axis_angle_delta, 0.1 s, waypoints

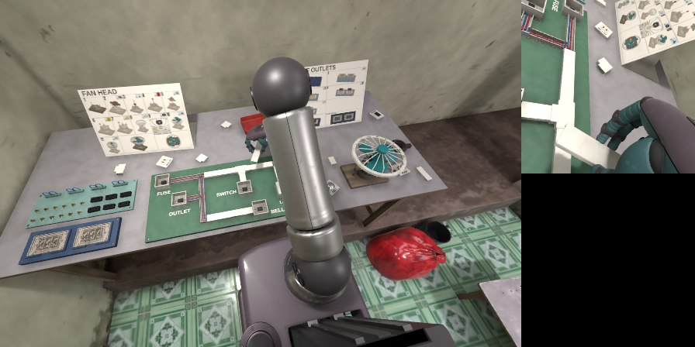R 567 43 934, -1 -3 -100, 48 88 -4, 22, tips 15 27 124, 24 63 126, 6 64 125, -10 43 56, -22 42 51. Base. Camera 12 140 1607, 54 -11 -84, -20 -98 0

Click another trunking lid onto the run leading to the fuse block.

position: -9.2 10.0 -1.0; rotation: -0.11 0.08 -0.99 17.3; gripper: 0.6; thumb: 0.1 1.3 -0.3; index: -0.2 -0.9 -0.3; middle: 0.0 -0.5 -0.2; ring: 0.0 0.0 0.0; little: 0.1 0.0 0.0
base: 0.0 0.0 0.0
